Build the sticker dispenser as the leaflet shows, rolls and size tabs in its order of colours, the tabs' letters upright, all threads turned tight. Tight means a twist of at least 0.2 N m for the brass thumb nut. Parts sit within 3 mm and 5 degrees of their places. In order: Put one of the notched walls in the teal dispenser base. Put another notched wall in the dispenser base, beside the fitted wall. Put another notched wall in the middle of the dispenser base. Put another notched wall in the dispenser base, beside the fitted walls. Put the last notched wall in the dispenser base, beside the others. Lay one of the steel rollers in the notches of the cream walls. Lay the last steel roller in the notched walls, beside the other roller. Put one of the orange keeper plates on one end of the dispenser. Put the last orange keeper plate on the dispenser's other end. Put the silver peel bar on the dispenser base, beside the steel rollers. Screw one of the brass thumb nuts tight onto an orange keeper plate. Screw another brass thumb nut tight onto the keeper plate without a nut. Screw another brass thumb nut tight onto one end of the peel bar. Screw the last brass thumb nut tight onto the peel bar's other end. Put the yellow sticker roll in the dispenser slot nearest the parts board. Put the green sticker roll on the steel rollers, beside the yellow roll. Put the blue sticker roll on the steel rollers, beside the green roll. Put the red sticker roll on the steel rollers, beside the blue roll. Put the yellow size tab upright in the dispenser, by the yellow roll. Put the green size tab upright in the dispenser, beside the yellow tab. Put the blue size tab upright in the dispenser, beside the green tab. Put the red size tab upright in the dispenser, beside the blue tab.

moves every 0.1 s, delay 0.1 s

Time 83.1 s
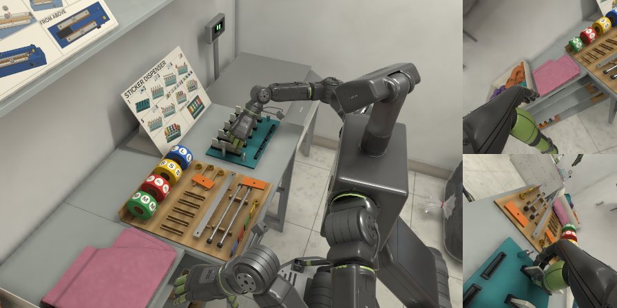C543 R507741519473596510461499408016t515531625i524562626m506562626r490542560l478540554e598700557 L488693345500600500595500469096t515512623i521394624m504394625r487393622l472396602e556691299

R500498500t500499500i500501500m500501500r501497504l500499503
R500488500r501498504l500500502e499493502
R500476497499502499500
R499470486495509498500r500500502l501500502
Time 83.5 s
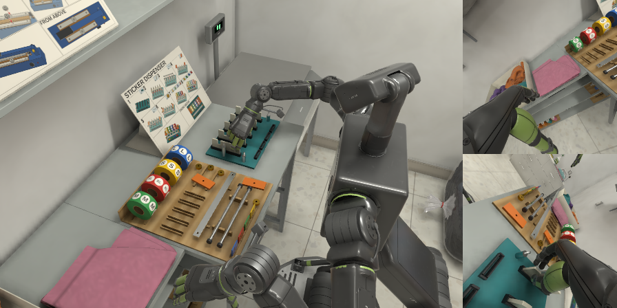C543 R507734518474596510458498409017t515531625i524562626m506563626r491540564l478539557e598697557 L488693345500600500595500469096t515512623i521394624m504394625r487393622l472396602e556691299

R497473473491516497500r500500502
R495485463487522496500l500500502
R495500458485526495500r500501501l500500502
R495507455485528494500
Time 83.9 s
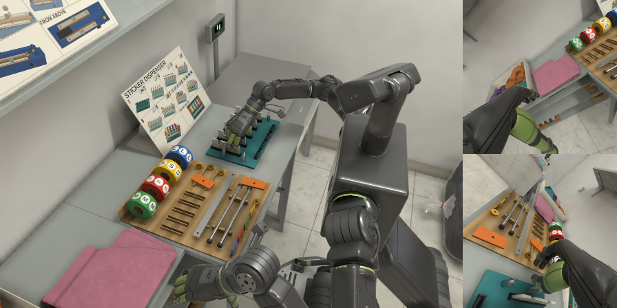C543 R505730501482598500428487432017t515531625i524563626m506563626r491540566l479539559e594699556 L488693345500600500595500469096t515512623i521394624m504394625r487393622l472396602e556691299

R495507455485529494500t500498500i500503500m500503500
R495507455484529494500
R495507455484529495500
R494508455484529495500
